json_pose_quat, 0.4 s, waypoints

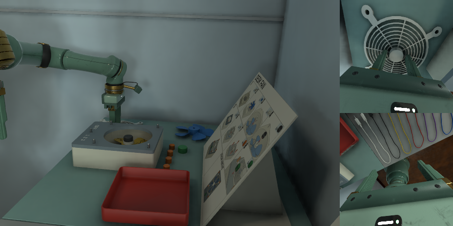R 440 -86 1014, 0 0 -100, 0 -100 0, 110. L 289 571 805, 0 0 -100, 26 -97 0, 50. Base. Camera 861 -351 1205, -34 89 -31, 93 37 3
{"right": {"position": [0.440, -0.086, 1.014], "rotation": [0.000, 1.000, 0.000, -0.001], "gripper": 0.110}, "left": {"position": [0.289, 0.571, 0.805], "rotation": [0.000, -0.992, -0.130, 0.000], "gripper": 0.050}, "base": [0.000, 0.000, 0.000]}

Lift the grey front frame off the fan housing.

{"right": {"position": [0.441, -0.087, 1.014]}, "left": {"position": [0.325, 0.545, 0.859], "rotation": [0.002, -0.992, -0.128, 0.000], "gripper": 0.043}}
